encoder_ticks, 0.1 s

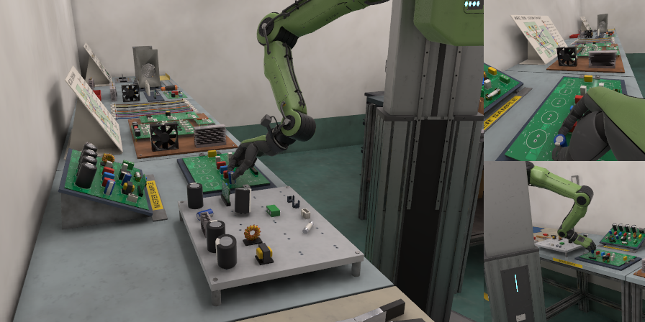R joints -58 49 110 -90 -158, 41 -543 4, 25 -58 -78, -91 -42 2, 7, tips 16 31 124, 18 63 126, 7 45 63, -10 43 56. Torso joints 782. Base. Camera 1121 -441 414, -94 -7 -33, -7 100 -2
1390,2606,3294,1021,253,7,16,31,124,18,63,126,7,45,63,-10,43,56,782,0,0,2048

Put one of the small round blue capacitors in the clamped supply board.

1378,2618,3307,1012,270,13,15,26,124,17,67,126,7,44,66,-10,42,58,782,0,0,2048
